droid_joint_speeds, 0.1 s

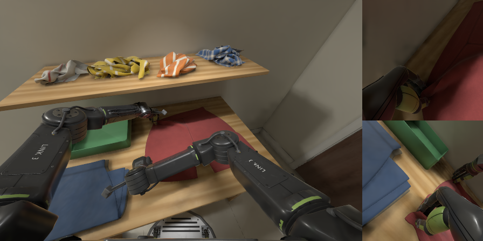R joints 65 -10 -106 96 -153 85 -91, 323 179 17, 3 -6 -100, 90 43 0, 5, tips 14 31 125, 21 51 126, 3 50 125, -12 50 122, -28 51 110. L joints 82 24 -114 61 63 -34 56, 660 164 17, 0 -1 -100, -100 9 -1, 9, tips 15 -34 125, 21 -58 126, 4 -57 125, -12 -51 122, -28 -54 109. Torso joints 395. Base. Head 0 46. Camera 102 1 605, 70 0 -72, 0 -100 0

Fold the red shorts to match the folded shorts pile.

[0.00, 0.00, 0.00, 0.00, 0.00, 0.00, 0.00, 1.00, 0.004, 0.019, -0.011, 0.000, 0.000, 0.000, 0.000, 0.000, 0.000, 0.000, 0.000, 0.000, 0.000, 0.000, 0.000, 0.00, 0.00, 0.00, -0.01, 0.01, 0.00, -0.01, 1.00, 0.000, -0.014, -0.004, 0.000, 0.016, -0.002, 0.000, 0.013, 0.001, 0.000, 0.000, 0.000, 0.000, 0.000, 0.000, 0.000, 0.000, 0.000, 0.00, 0.00, 0.00]
